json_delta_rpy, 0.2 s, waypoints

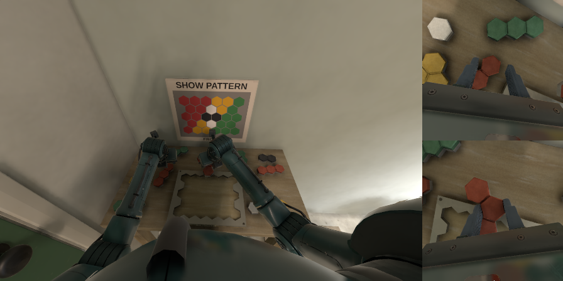R 526 -92 70, 43 10 -90, 23 -97 0, 39. L 575 93 60, 44 -1 -90, -3 -100 0, 51. Base. Head -11 44. Camera 111 -16 606, 71 -14 -69, -20 -98 0

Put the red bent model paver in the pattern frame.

{"right": {"position": {"x": -14.2, "y": 19.2, "z": 1.1}, "rotation": {"roll": 0.3, "pitch": -0.2, "yaw": 18.8}, "grip": 0.27}, "left": {"position": {"x": 1.3, "y": -0.3, "z": -2.8}, "rotation": {"roll": -0.1, "pitch": 0.1, "yaw": 0.1}}, "base": {"forward": -0.1, "left": 0.1, "turn_left": 0.0}}
